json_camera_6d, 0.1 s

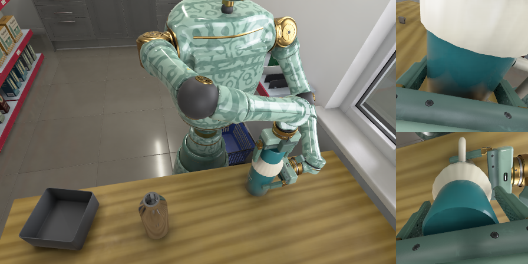R 248 81 774, -6 67 74, 97 -12 19, 102. L 235 163 859, -97 23 -3, -19 -73 66, 93. Base. Camera 817, 5 -68 -73
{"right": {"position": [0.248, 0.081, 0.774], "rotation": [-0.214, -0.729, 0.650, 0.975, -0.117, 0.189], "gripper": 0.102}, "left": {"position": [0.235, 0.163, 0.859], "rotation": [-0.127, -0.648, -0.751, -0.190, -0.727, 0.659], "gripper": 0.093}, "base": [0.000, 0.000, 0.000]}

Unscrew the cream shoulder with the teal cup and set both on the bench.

{"right": {"position": [0.249, 0.081, 0.773], "rotation": [0.260, -0.698, 0.667, 0.964, 0.231, -0.134], "gripper": 0.102}, "left": {"position": [0.235, 0.163, 0.859], "rotation": [-0.127, -0.650, -0.749, -0.191, -0.725, 0.662], "gripper": 0.083}, "base": [0.000, 0.000, 0.000]}
